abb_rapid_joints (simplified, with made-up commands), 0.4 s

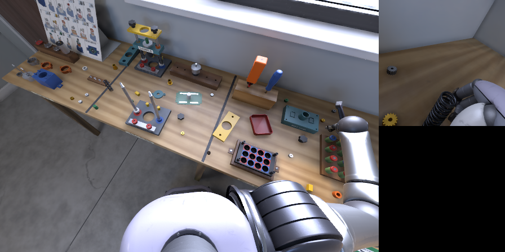R joints 152 121 34 79 27 60 -84, 337 -676 24, 40 -10 -91, -23 -97 0, 23, tips 13 15 104, 13 64 105, 5 37 63, -8 34 56. Torso joints 812. Base. Head -6 63. Camera 113 -9 615, 45 -4 -89, -10 -99 0
MoveAbsJ [151.6,120.9,34.2,79.2,26.8,60.4,-83.7], v10, fine, tool0;
g_MoveTo 22.7;
Set_thumb [12.9,14.9,104.3];
Set_index [12.8,63.6,105.1];
Set_middle [5.5,36.7,62.7];
Set_ring [-8.0,33.6,55.6];
Set_torso [812.4];
Set_base [0.0,0.0,0.0];
Set_head [-5.8,62.9];

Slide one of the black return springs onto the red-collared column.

g_MoveTo 12.5;
Set_thumb [13.0,22.4,104.3];
Set_index [12.8,56.6,105.2];
Set_middle [5.5,36.7,62.8];
Set_ring [-8.0,34.3,55.0];
Set_head [-5.7,62.8];
